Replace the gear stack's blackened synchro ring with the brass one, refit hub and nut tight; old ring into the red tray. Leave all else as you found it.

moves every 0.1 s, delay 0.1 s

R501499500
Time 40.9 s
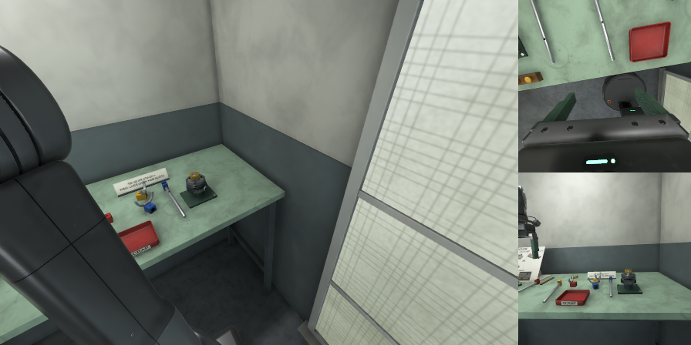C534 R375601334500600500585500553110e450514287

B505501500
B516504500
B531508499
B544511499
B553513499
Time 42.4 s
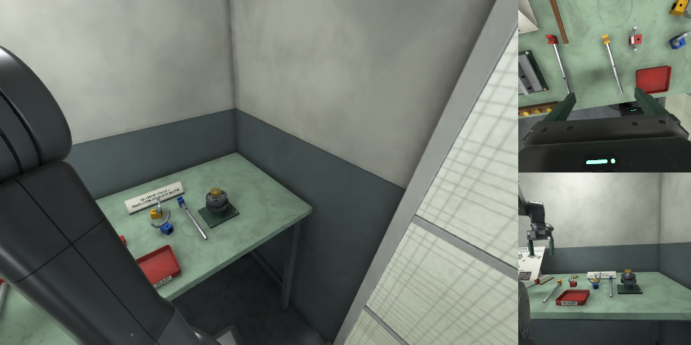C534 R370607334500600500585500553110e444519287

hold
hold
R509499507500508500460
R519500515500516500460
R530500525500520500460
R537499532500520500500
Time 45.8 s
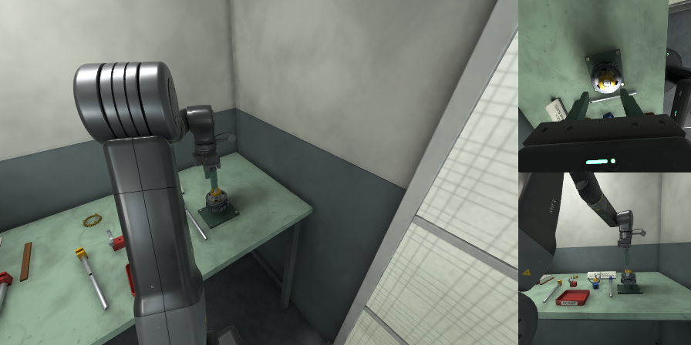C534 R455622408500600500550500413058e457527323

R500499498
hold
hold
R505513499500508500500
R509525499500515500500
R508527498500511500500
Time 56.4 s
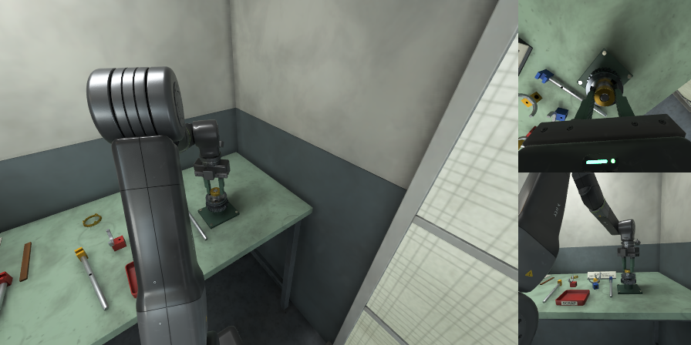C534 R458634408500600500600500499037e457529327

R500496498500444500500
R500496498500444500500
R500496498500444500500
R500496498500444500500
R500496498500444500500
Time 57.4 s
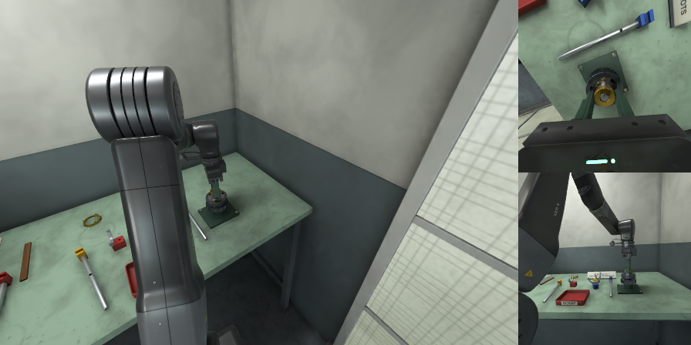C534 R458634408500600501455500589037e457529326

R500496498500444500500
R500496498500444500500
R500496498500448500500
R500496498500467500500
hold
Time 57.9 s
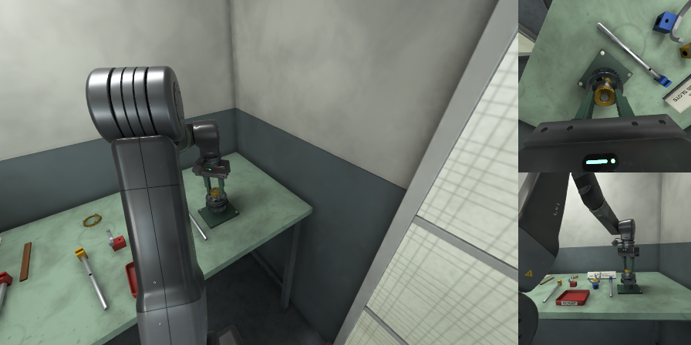C534 R458633408500600500400500510037e457529326

R500497498500498500500
hold
hold
R500497498500501500510
R500497498500501500509
hold
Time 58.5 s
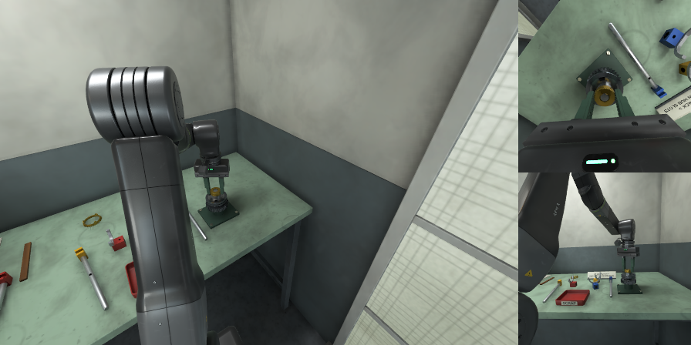C534 R458633408500600500400500498037e458529327

hold
R500498499500504500500
R500499500500523500500
R500499500500543500500
R500499499500554500500
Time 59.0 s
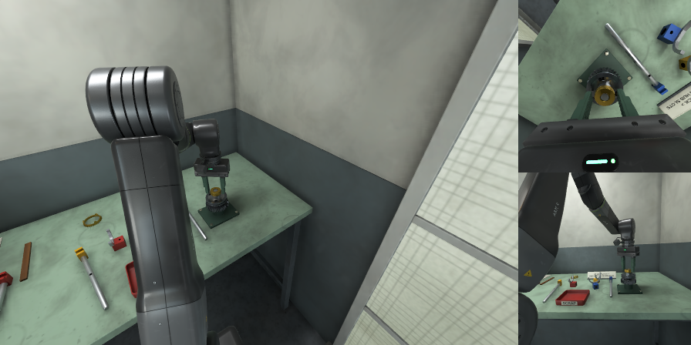C534 R458633408500600500401500512046e457529327

R500500498500556500500
R500500498500556500500
R499499499500556500500
R499499499500556500500
R500499499500556500500
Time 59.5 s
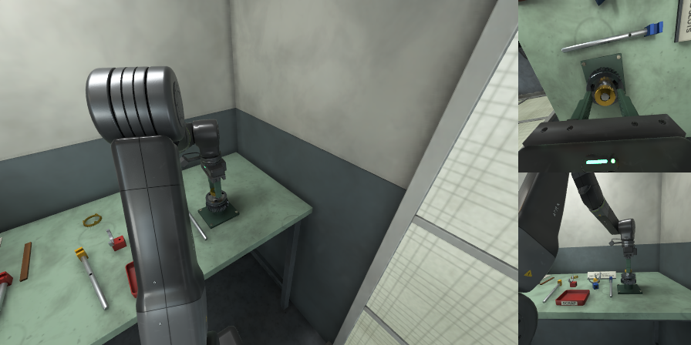C534 R458633408500600500457500590046e457529327

R500500499500555500500
R500500499500555500500
R500499498500556500500
R500499498500556500500
R500499499500556500500
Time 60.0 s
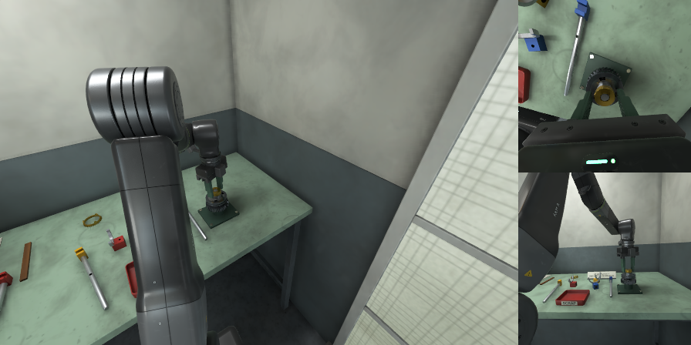C534 R458633408500600500555500584046e457529327

R500500499500556500500
R500499499500556500500
R500499499500556500500
R500499499500556500500
R500500498500556500500
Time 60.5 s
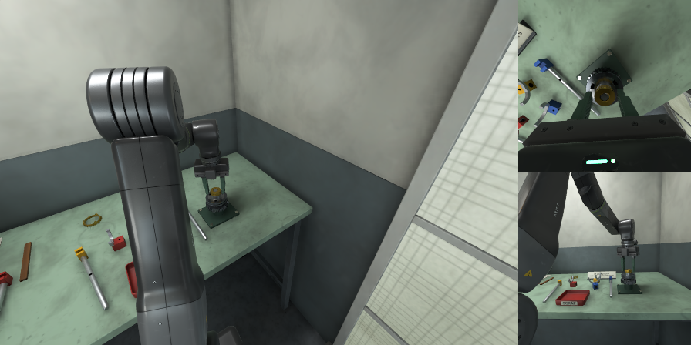C534 R458633408500600500600500496046e457529327

R500500498500556500500
R500499499500556500500
R500499499500556500500
R500500499501555500500
R500500499501555500500
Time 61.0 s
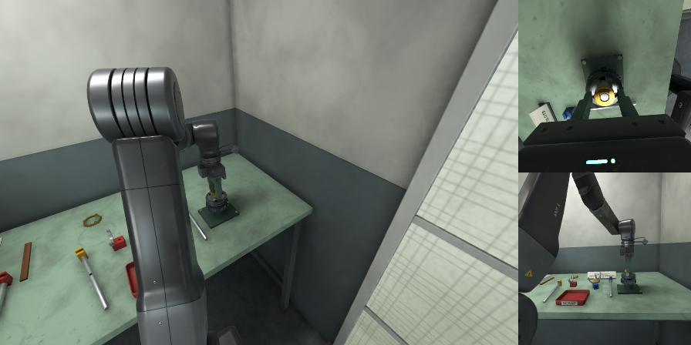C534 R458633408500600499548499412046e457529327

R500499499500556500500
R500499499500556500500
R500499499500552500500
R500499498500533500500
R500499498500513500500
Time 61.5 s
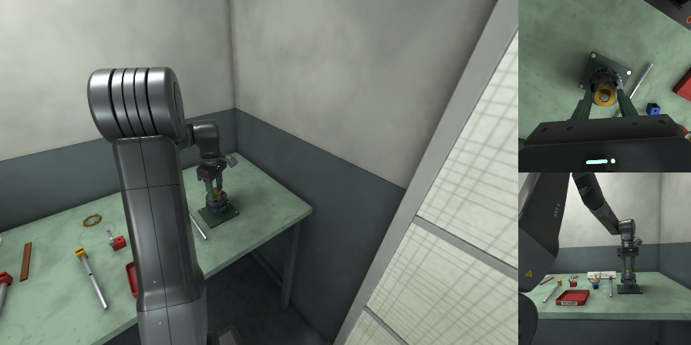C534 R458634408500600500452500412046e457529327

hold
R500499499500500500460
R500499499500499500460
R500500499501499500460
R500499499501500500500
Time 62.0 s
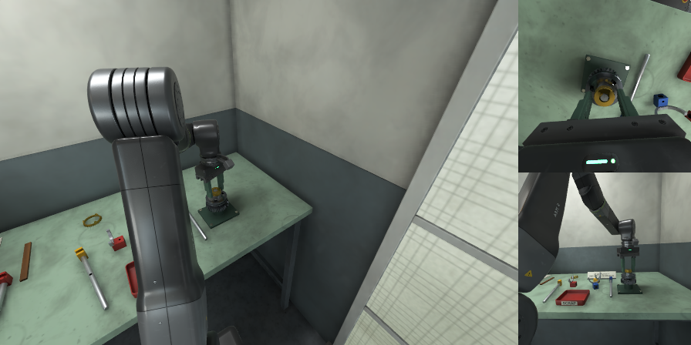C534 R458633408500600500443500418040e457529327

R500499498500500500490
R500499498500500500490
R500499498500496500490
R500499498500477500500
R500498498500457500500
R500498498500446500500
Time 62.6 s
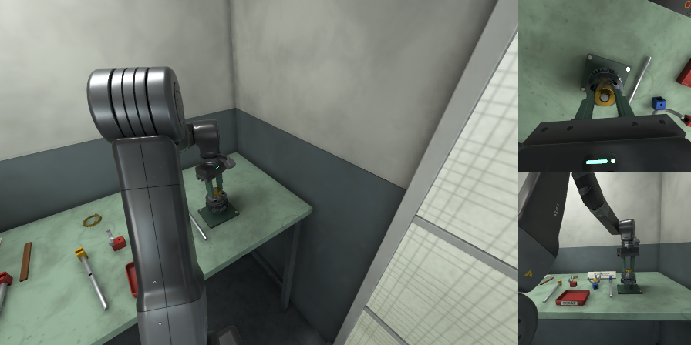C534 R458634408500600500454500411037e457529327

R500497498500444500500
R500497498500444500500
R500496498500444500500
R500496498500443500500
R500496498500443500500
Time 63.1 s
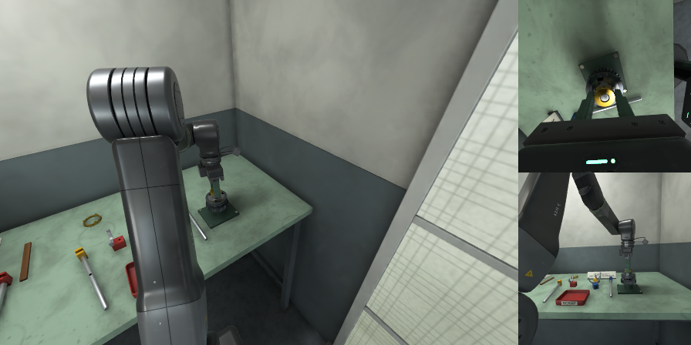C534 R458633408500600500550500413037e457529327

R500496498500444500500
R500496498500444500500
R500496498500444500500
R500496498500443500500
R500496498500443500500
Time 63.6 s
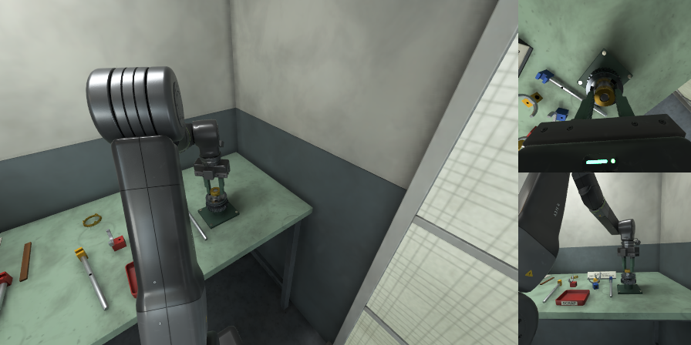C534 R458633408500600500600500498037e457529327

R500496498500444500500
R500496498500444500500
R500496498500444500500
R500496498500443500500
R500496498500443500500
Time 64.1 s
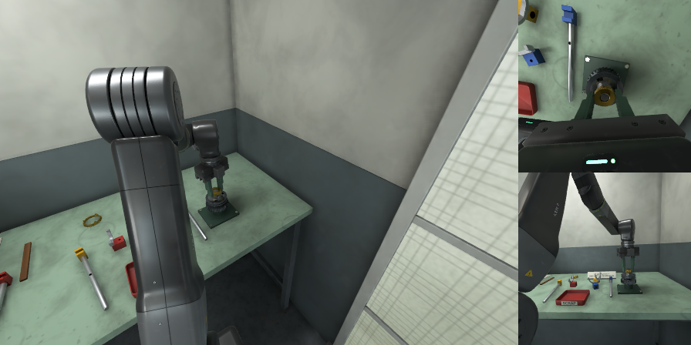C534 R458633408500600500554500584037e457529326

R500496498500444500500
R500496498500444500500
R500496498500444500500
R500496498500444500500
R500496498500443500500
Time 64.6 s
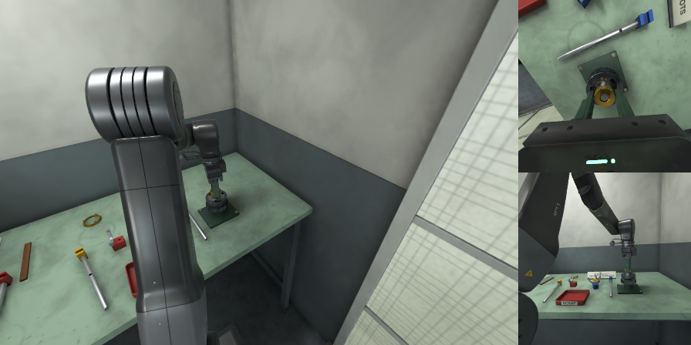C534 R458633408500600501456500590037e457529326

R500496498500443500500
R500496498500444500500
R500496499500448500500
R500496499500466500500
hold
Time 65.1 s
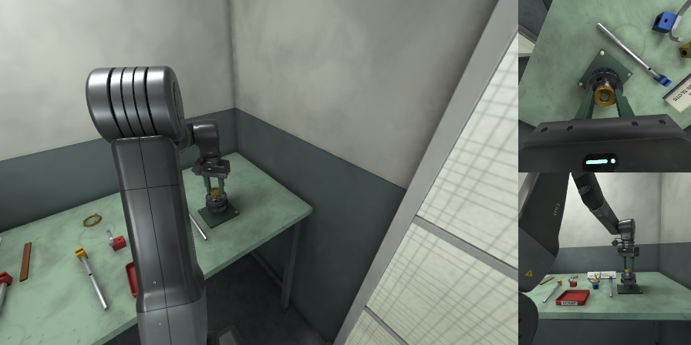C534 R458633408500600500401500510037e457529326

hold
hold
R500496498500500500510
R500496498500500500509
hold
hold
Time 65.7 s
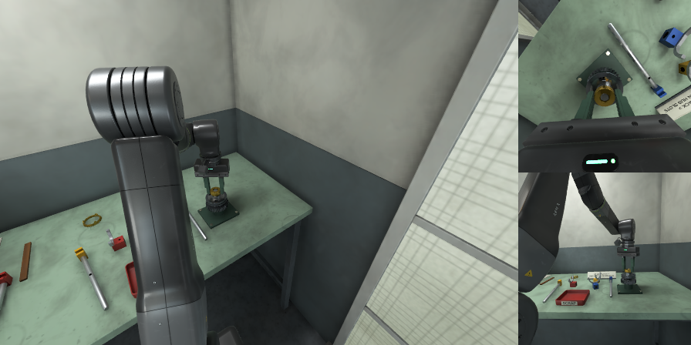C534 R458633408500600500400500499046e458529326

hold
hold
R500500499500512500500
R500500499500534500500
R500500499500550500500
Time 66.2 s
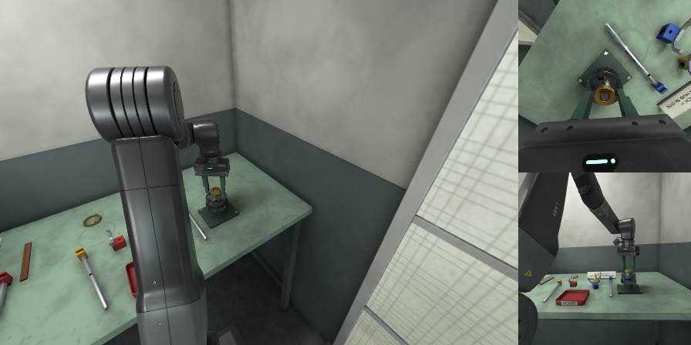C534 R458632408500600500401500512046e458529327

R500499499500555500500
R500499499500556500500
R500499499500556500500
R500500498500556500500
R500500498500556500500
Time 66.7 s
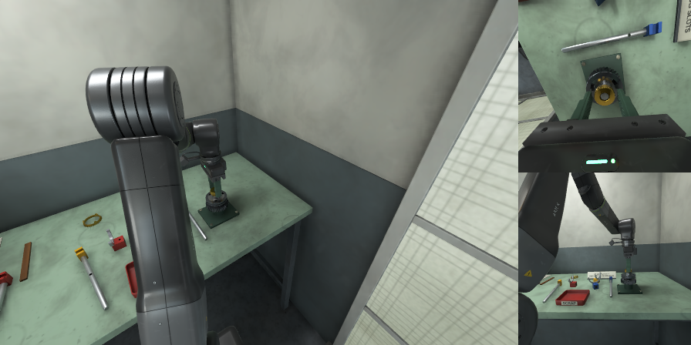C534 R458633408500600500457499590046e457529327

R500499499500556500500
R500499499499555500500
R500499499499555500500
R500500499500556500500
R500500499500556500500
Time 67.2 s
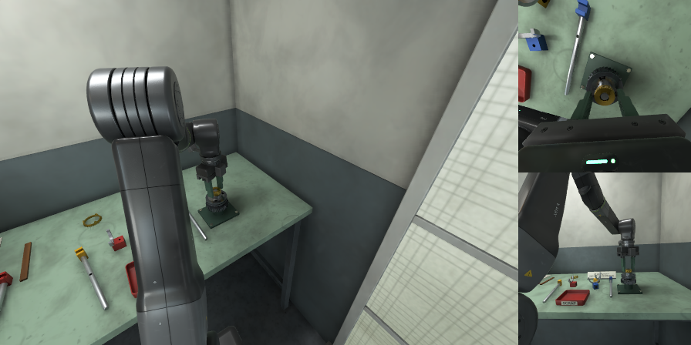C534 R458633408500600500555500584046e457529327

R500499498500556500500
R500499498500556500500
R500499499500556499500
R500499499500556500500
R499500499500556500500
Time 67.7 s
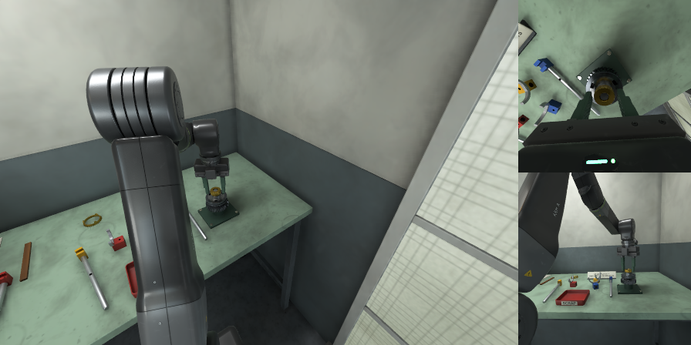C534 R458633408500600500600500496046e457529327

R500500499500556500500
R500499499500556500500
R500499499500556500500
R500499498500556500500
R500500498500555500500
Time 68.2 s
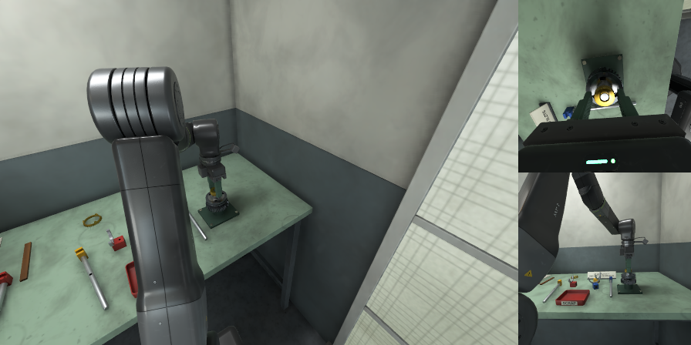C534 R458633408500600499548500412046e457529327

R500499499500555500500
R500499499500556500500
R500500499500556500500
R500500499500544499500
R500499499500522499500
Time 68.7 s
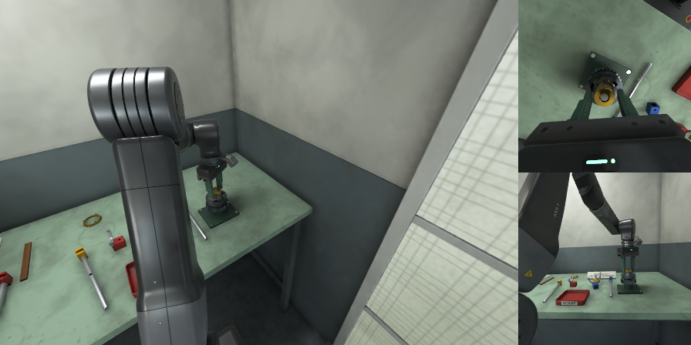C534 R458633408499600500452499412046e457529327

hold
hold
R500499498501500500460
R500499498501500500460
R500499499500500500460
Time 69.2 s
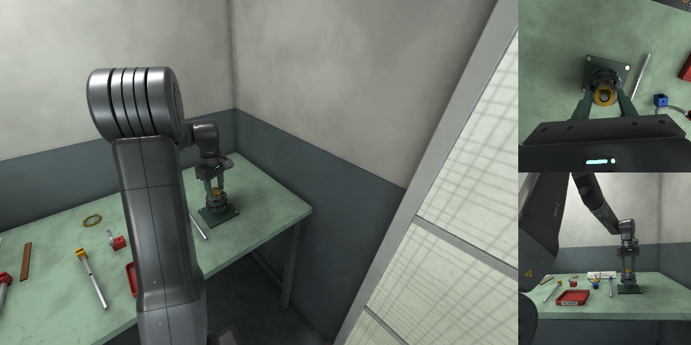C534 R458633408500600500442500418045e457529327

R499499499500500500463
hold
hold
R500499499500487500500
R500499499500466501500
R499498499500450501500
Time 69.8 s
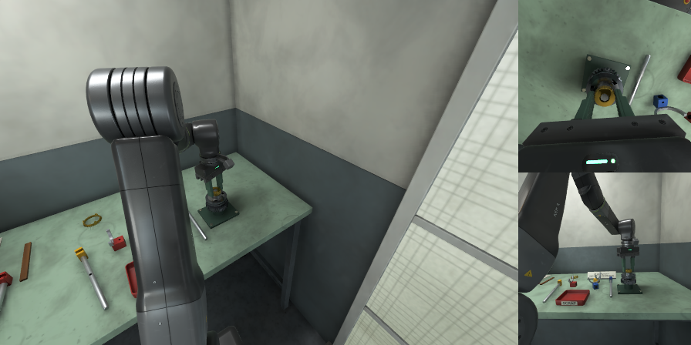C534 R458633408500600500448500414037e457529327

R499497499500445500500
R499497498500444500500
R499497498500444500500
R499496498500444500500
R500496498500444500500
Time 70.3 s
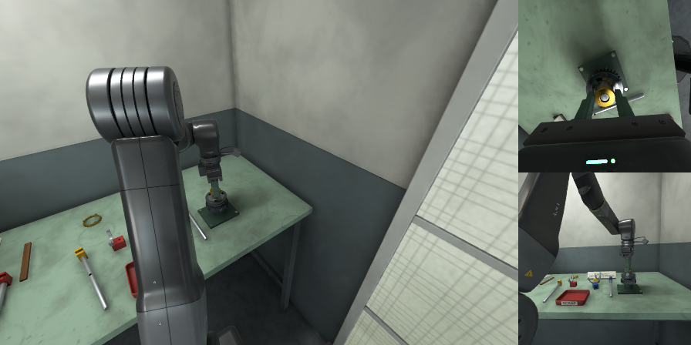C534 R458633408500600500541500409037e457529327

R500496498500444500500
R500496498500444500500
R500496498500444500500
R500496498500444500500
R500496498500444500500
